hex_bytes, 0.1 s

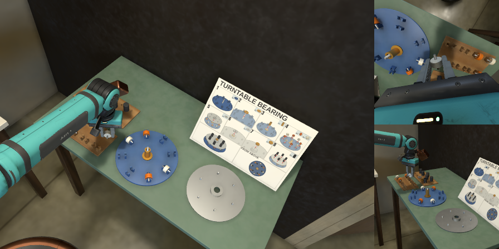R -172 922 593, -1 100 1, -100 -1 -3, 27. Camera 1847, 11 81 58, 99 -14 0

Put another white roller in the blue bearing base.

8D36E780A7F68099C2FFF
